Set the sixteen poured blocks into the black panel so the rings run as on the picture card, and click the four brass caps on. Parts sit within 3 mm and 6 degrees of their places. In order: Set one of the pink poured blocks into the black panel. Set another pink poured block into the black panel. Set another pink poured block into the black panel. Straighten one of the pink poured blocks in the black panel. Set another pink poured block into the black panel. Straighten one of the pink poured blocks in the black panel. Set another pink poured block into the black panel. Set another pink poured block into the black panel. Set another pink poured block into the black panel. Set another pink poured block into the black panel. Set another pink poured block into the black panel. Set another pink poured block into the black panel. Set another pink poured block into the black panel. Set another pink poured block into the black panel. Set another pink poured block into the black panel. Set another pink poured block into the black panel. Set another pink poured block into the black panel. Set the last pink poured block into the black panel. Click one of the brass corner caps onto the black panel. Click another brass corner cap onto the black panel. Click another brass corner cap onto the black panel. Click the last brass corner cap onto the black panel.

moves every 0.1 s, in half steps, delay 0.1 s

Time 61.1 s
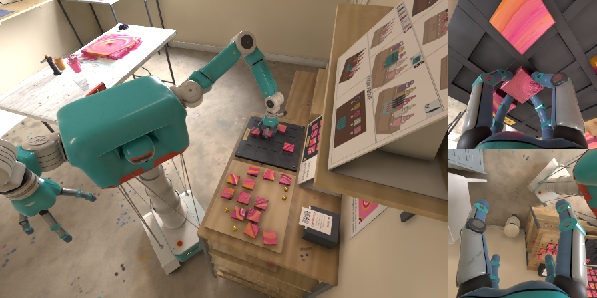C550 R394631308499600501584500555126t500427623i572500623m500572623r428500623e332611294 L552727461497600499593502464045t500528623i529500623m500470623r471500623e517617491

Li486498495r514498495
Li486498495r513498495
Li486498495r513498496
Li486498495r513498496
Lt500496499i493499498m500507498r507499498
Lt500499500i500500501m500501500r501500500
Lt500501500i501500500m500499500r499500500
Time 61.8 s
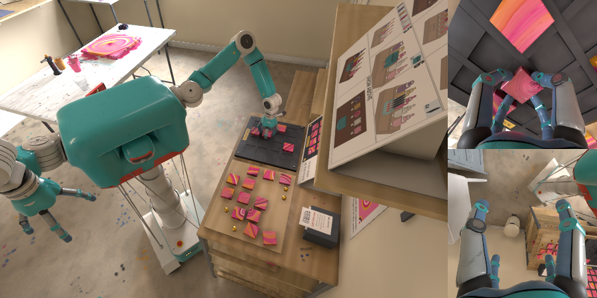C550 R394631308499600501584500555126t500427623i572500623m500572623r428500623e332611294 L552727461500600500593500465045t500529623i530500623m500470623r471500623e517617491

Lt500503500i502500500m500497500r497500500
Lt500503500i502500500m500497500r497500500
Li502500500
Lm500496501r499500500
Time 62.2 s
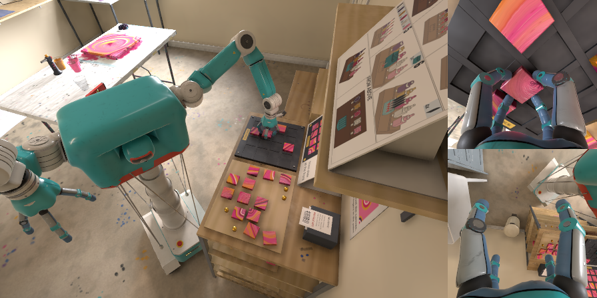C550 R394631308499600501584500555126t500427623i572500623m500572623r428500623e332611294 L552727461500600500593500464050t500532623i532500624m500469623r467500623e517617491

hold
L498496501
L498494501m500495501
L498488501m500495500
L498482501m500495500
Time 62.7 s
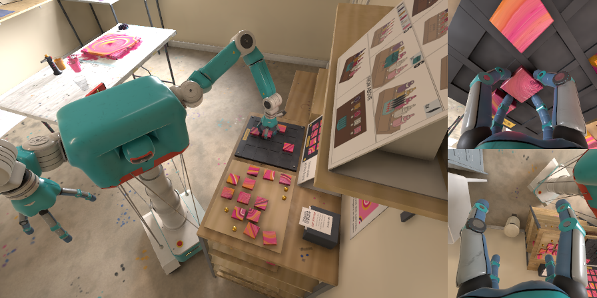C550 R394631308499600501584500555126t500427623i572500623m500572623r428500623e332611294 L551726461500600500593500464053t500533623i533500624m500466623r467500623e517616492

L499476498m500498500
L497472492t500501500m500502500
L488472474r499500500
L478480447500502500500
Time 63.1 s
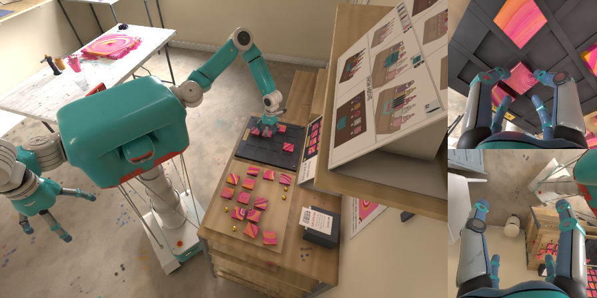C550 R394631308499600501584500555126t500427623i572500623m500572623r428500623e332611294 L550721459500600500593500464055t500533623i533500624m500465623r467500623e514614493

L467488418
L459494396500502500500
L454498387
L452500381500502500500
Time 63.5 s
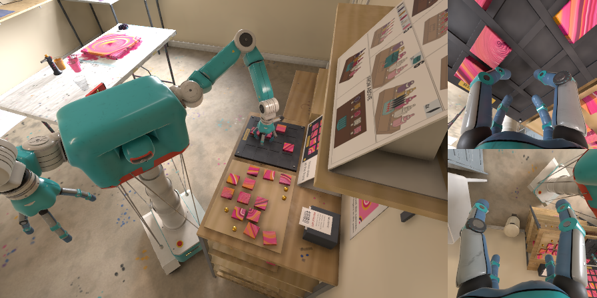C550 R394631308499600501584500555126t500427623i572500623m500572623r428500623e332611294 L542720438500600500593500463054t500534623i533500624m500466623r466500623e520618488

L452500381
L451502382
L456504393500502500500e550536426
L462506411e540530423
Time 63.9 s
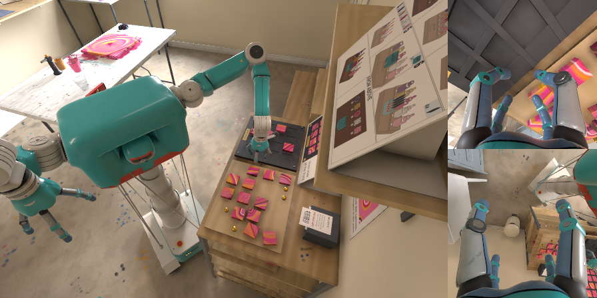C550 R394631307499600501584500555126t500427623i572500623m500572623r428500623e332611294 L531720412500600501592500461054t500534623i533500624m500466623r466500623e532627473

L473506436
L485506466
L493504488497500500500
L498504497
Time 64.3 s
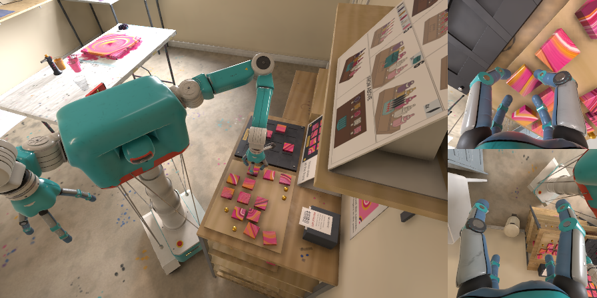C550 R394631307499600501584500555126t500427623i572500623m500572623r428500623e332611294 L527722403500600501592500461054t500534623i533500624m500466623r466500623e536630465

L498502501
hold
hold
hold
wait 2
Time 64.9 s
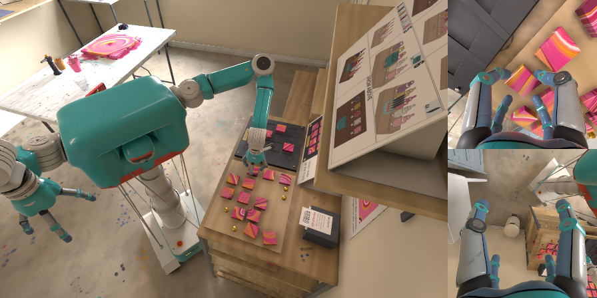C550 R394631308499600501584500555126t500427623i572500623m500572623r428500623e332611294 L527723403500600500592500461054t500534623i533500624m500466623r466500623e536631464

L500494507t500501500i501500499
L503490520
L507486550
L510486582
L513488609500498500500
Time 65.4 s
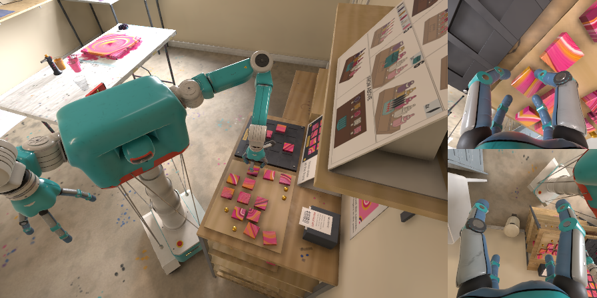C550 R394631307499600501584500555126t500427623i572500623m500572623r428500623e332611294 L528721408500600500592500461055t500534623i534500623m500466623r466500623e534628470

L516490630
L517494639500498500500
L517496639
L520498639500498500500
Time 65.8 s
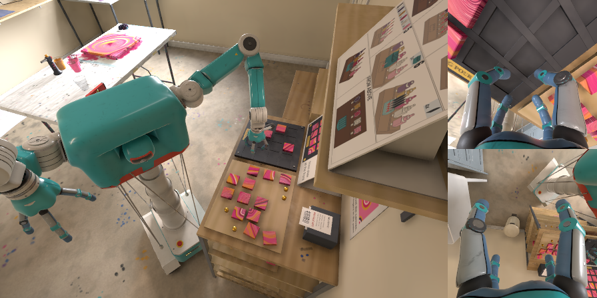C550 R394631308499600501584500555126t500427623i572500623m500572623r428500623e332611294 L532720439500600500593500463055t500534623i534500623m500466623r466500623e516615492

L519498635e435466543
L515500618503498500500e449478532
L511502593
L508504561
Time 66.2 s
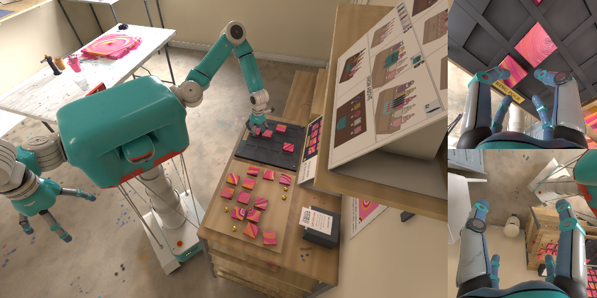C550 R394631308499600501584500555126t500427623i572500623m500572623r428500623e332611294 L536720466500600500593500464055t500534623i534500623m500466623r466500623e505609499

L505504531500500500500
hold
L500500503
hold
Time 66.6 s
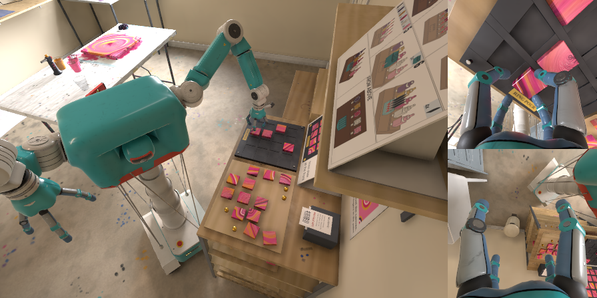C550 R394631308499600501584500555126t500427623i572500623m500572623r428500623e332611294 L537721472500600500593500464055t500534623i534500623m500466623r466500623e504609499

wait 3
L500498500
hold
hold
L499500496
L496504491
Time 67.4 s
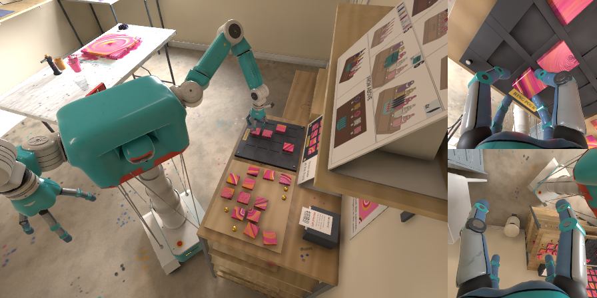C550 R394631308499600501584500555126t500427623i572500623m500572623r428500623e332611294 L537722472500600500593500464055t500534623i534500623m500466623r466500623e504609499

L494504485
L494504482
L495512486
L495518489
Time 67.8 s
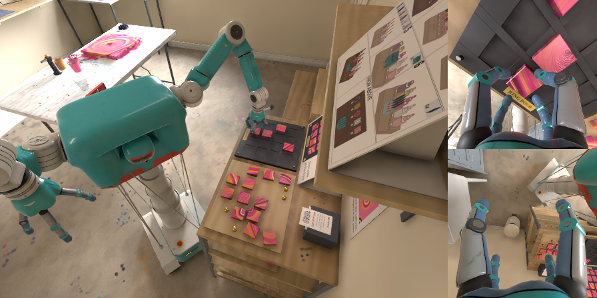C550 R394631308499600501584500555126t500427623i572500623m500572623r428500623e332611294 L536724468500600500593500464055t500534623i534500623m500466623r466500623e507610498

L496518495
L499512498
L500504500
hold
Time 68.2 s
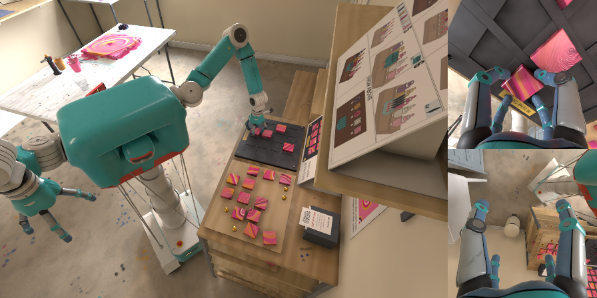C550 R394631308499600501584500555126t500427623i572500623m500572623r428500623e332611294 L536727467500600500593500464055t500534623i534500623m500466623r466500623e510612496

hold
Lt500495500i496500500m500505500r505500500
hold
Lt500495500i496500500m500505500r505500500
Lt500500499i496500500m500505500r505500500
Lt500498499i499500500m500501500r501500500
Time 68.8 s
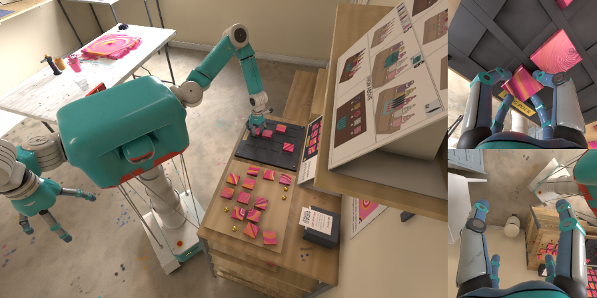C550 R394631308499600501584500555126t500427623i572500623m500572623r428500623e332611294 L536727467500600500593500464048t500532623i531500623m500470624r470500624e510612496

Lt500494498i494500498m500506498r506500498
Lt500490498i489500497m500511496r511500496
Lt500489497i486500496m500514495r514500495
L498494501i487500496
L498484501
L500476500i489500497
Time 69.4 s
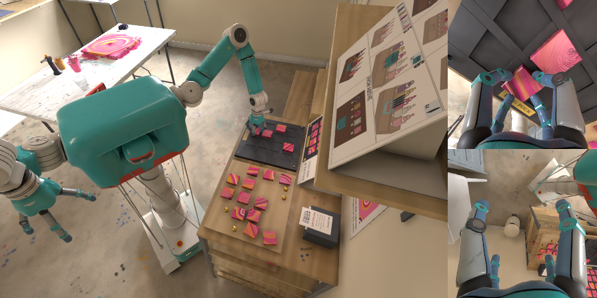C550 R394631308499600501584500555126t500427623i572500623m500572623r428500623e332611294 L536726467500600500593500464042t500529623i527500622m500473622r473500622e508611497

L501470502497500500500i491500497
L501476504496500498500t500495499i494500499m500506499r506500499
L504488505492500496500t500503503i504500504m500495504r495500504
L504496505t500502503i503500504m500496504r496500504
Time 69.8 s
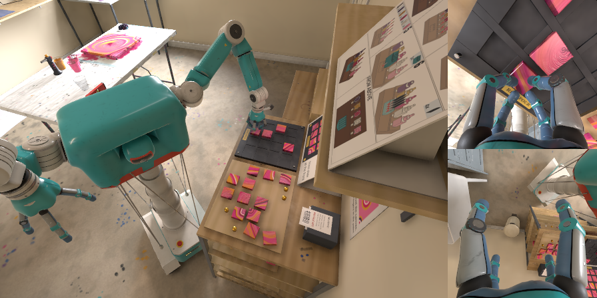C550 R394631308499600501584500555126t500427623i572500623m500572623r428500623e332611294 L536721467501600499593499464022t500520620i518500619m500485619r484500619e505609498

Lt500500502i501500503m500498503r498500503
Lt500497501i497500501m500502502r502500502
Lt500496500i495500500m500503500r504500500
Lt500496500i495500500m500505500r505500500
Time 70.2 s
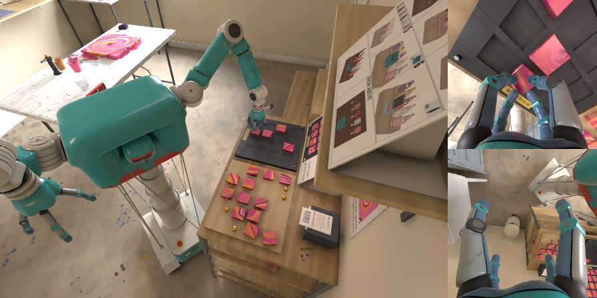C550 R394631308499600501584500555126t500427623i572500623m500572623r428500623e332611294 L537721468502600496593497464024t500519623i519500623m500482623r482500623e504609499

Lt500495500i495500500m500505500r505500500
Lt500496500i495500500m500505500r505500500
Lt500495500i495500500m500505500r505500500
Lt500495500i494500500m500505500r505500500
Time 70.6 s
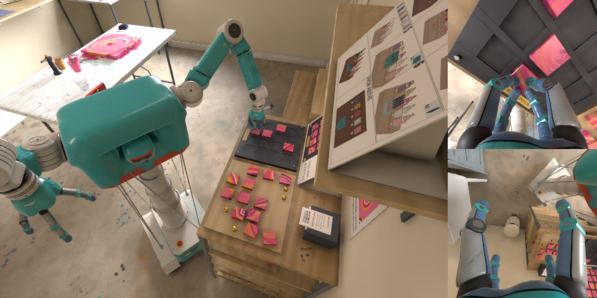C550 R394631308499600501584500555126t500427623i572500623m500572623r428500623e332611294 L537721468502600496593497464015t500515623i514500623m500487623r486500623e504609499

Lt500495500i494500500m500505500r505500500
Lt500495500i494500500m500505500r506500500
L500496500t500495500i494500500m500506500r506500500
L500490500t500495500i494500499m500506499r506500499
